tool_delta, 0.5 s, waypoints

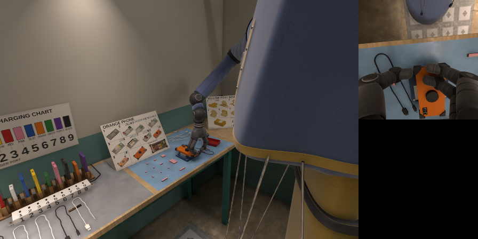R 97 633 1134, -3 100 -3, -82 -4 -57, 24, tips 0 -23 158, 15 26 161, -15 21 160. Base. Camera 676, -2 33 94, 100 5 0

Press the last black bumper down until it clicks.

R500504502500500500503t500499500i500502502m500502501
